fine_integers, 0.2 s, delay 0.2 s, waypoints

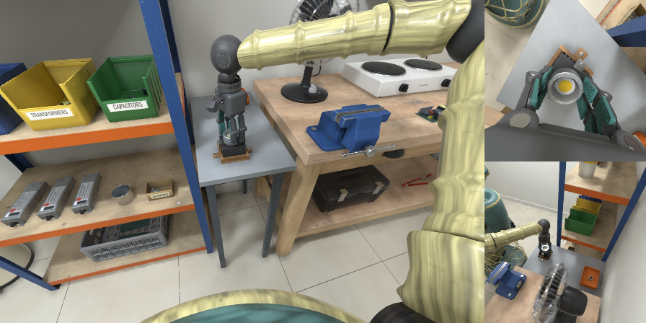R 661 -113 82, 1 -1 -100, 93 37 0, 56. Base. Camera 131 -20 450, 72 -17 -67, -23 -97 0
66072,-11288,8192,17584,25939,-31,5571,0,0,0

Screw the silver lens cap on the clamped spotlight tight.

66113,-11291,8198,26315,17086,-11,4602,-7,4,0
